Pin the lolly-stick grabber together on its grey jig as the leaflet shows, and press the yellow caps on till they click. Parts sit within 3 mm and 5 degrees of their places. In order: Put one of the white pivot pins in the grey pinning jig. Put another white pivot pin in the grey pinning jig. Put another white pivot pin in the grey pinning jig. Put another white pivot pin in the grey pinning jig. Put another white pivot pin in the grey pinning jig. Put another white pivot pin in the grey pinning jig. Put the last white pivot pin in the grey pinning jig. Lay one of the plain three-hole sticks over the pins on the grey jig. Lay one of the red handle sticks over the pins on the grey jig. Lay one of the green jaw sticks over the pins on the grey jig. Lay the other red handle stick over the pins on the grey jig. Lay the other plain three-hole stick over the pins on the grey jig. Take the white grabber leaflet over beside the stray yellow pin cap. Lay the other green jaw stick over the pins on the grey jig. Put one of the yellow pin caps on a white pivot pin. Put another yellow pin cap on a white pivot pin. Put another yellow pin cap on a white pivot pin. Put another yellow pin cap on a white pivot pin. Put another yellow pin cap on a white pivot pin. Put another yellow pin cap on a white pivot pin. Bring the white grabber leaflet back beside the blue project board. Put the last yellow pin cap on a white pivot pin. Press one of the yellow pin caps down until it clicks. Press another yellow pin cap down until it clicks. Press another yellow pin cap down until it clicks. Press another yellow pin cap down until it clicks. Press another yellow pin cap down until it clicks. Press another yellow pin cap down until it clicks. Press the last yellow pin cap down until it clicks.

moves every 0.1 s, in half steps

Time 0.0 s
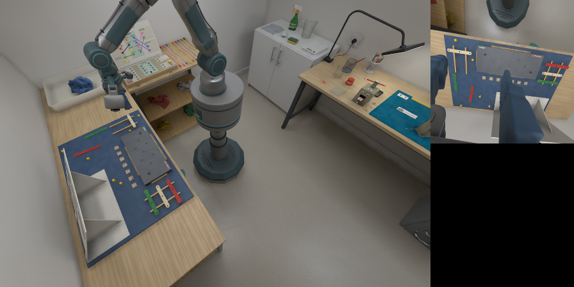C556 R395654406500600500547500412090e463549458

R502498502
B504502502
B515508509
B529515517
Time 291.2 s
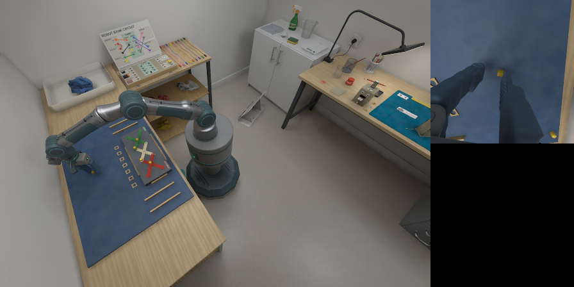C556 R323729358500600500401500490035e405645402

R500480500
R500486500
hold
hold
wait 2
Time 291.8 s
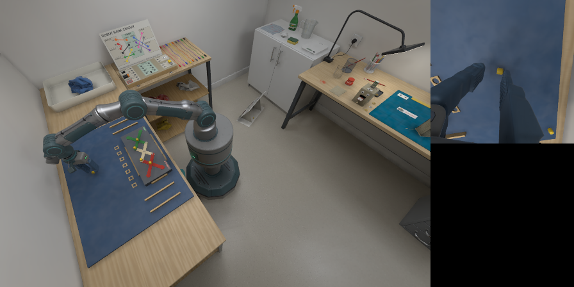C556 R323727357500600500401500490035e405645402

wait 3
R506498503500496500465
R513500504500490500500
R519502503500486500500
R521504503500486500500
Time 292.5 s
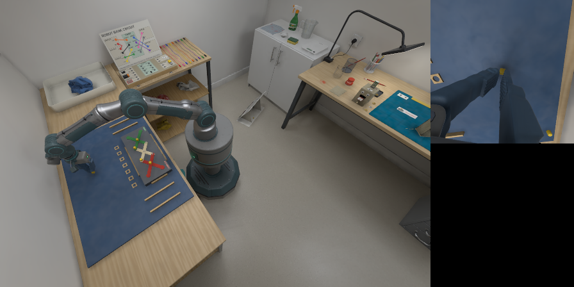C556 R324727358500600500401500485008e407643403

R517502504500488500500
R510500503500492500500
R506498501
hold
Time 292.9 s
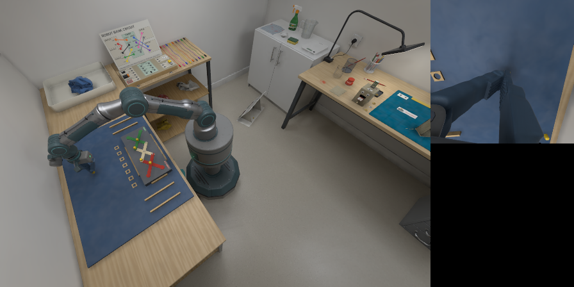C556 R327728358500600500402500478000e408641403

hold
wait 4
R502504502
R502510502
R504514501
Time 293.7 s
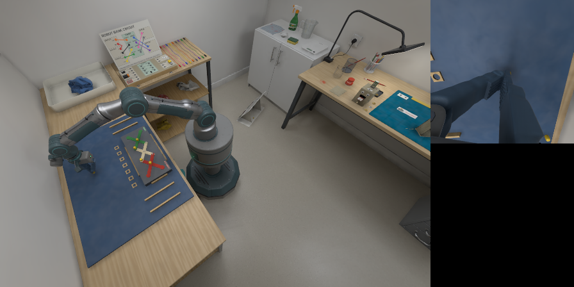C556 R327729358500600500402500478000e408641403

R504512499
R504508499
hold
hold
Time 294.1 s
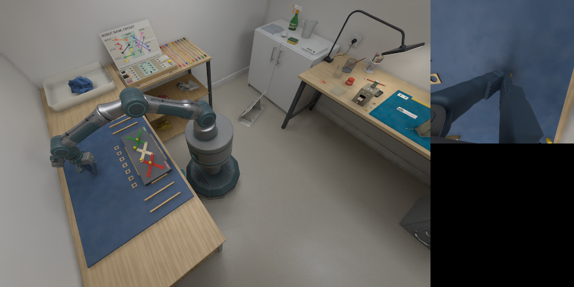C556 R327731358500600500402500478000e408642403

R502502502
hold
hold
hold
